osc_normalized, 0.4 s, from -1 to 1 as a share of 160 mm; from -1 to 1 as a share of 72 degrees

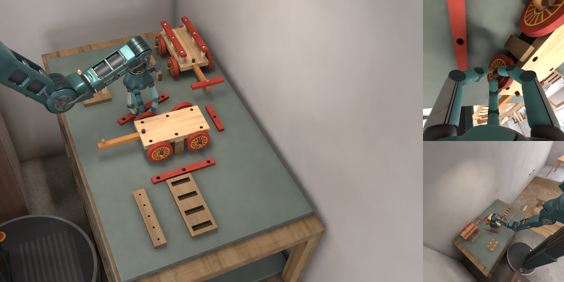R 518 95 885, 2 -35 -94, 2 -94 35, 20, tips 0 -19 153, 16 9 153, -16 9 153. Base. Camera 235 -985 2040, 29 58 -76, 92 -37 7

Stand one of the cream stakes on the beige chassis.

[0.000, 0.035, 0.059, 0.000, 0.000, 0.000, 0.71, 0.000, 0.000, 0.000, 0.000, 0.000, 0.000, 0.000, 0.000, 0.000, 0.000, 0.000, 0.000]
